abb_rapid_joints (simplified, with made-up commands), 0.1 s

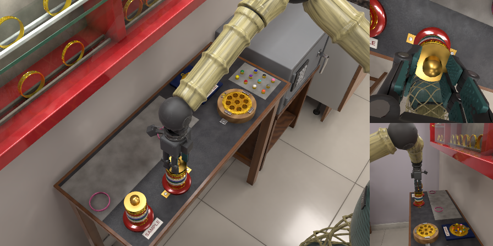R joints 117 22 59 102 -68 -66 -97, 719 9 135, 0 0 -100, -26 -96 0, 40. Torso joints 596. Base. Camera 479 608 1193, 20 -56 -80, -94 -34 0
MoveAbsJ [116.8,22.4,58.5,101.8,-68.4,-66.4,-96.8], v10, fine, tool0;
g_MoveTo 40.0;
Set_torso [595.5];
Set_base [0.0,0.0,0.0];

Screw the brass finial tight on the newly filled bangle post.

g_MoveTo 16.1;
Set_base [0.1,0.0,0.0];
